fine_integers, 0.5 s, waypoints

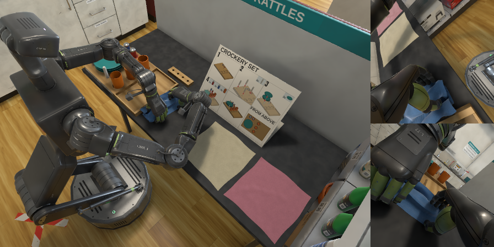R 482 -134 824, -3 35 -94, -5 94 35, 45, tips 15 21 124, 21 81 125, 4 80 125, -13 81 122, -28 83 109. L 346 -126 823, -3 35 -94, -6 94 35, 47, tips 15 -14 125, 21 -74 125, 4 -77 124, -12 -80 122, -27 -83 109. Base. Camera 21 -760 1753, 37 44 -82, 76 -65 0
48182,-13359,82361,890,-30718,-5488,4487,1518,2075,12370,2116,8076,12516,379,8048,12510,-1268,8089,12166,-2776,8264,10930,34592,-12646,82326,1078,-30740,-5524,4684,1526,-1360,12462,2086,-7419,12462,382,-7668,12446,-1245,-8043,12167,-2734,-8264,10911,0,0,0

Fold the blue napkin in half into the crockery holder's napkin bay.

48308,-14865,81945,886,-30671,-5382,6277,1495,215,12372,2120,8079,12514,383,8052,12506,-1251,8023,12135,-2766,8271,10927,34698,-14084,81888,1090,-30736,-5527,5803,1556,-1289,12486,2074,-8919,12508,490,-8496,12621,-1319,-7963,12218,-2807,-8227,10894,7,-14,-5
